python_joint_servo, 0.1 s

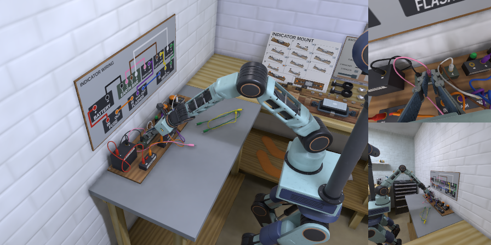R joints -29 43 -27 102 -37 -8 57, 724 57 69, 71 -4 -70, -5 -100 1, 11. Torso joints 340. Base. Camera 147 967 1009, 31 -71 -63, -92 -40 0
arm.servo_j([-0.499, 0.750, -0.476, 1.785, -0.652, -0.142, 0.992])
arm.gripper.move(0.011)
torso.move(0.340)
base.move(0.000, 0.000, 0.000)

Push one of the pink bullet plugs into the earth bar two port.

arm.servo_j([-0.507, 0.751, -0.487, 1.788, -0.644, -0.153, 0.992])
arm.gripper.move(0.021)
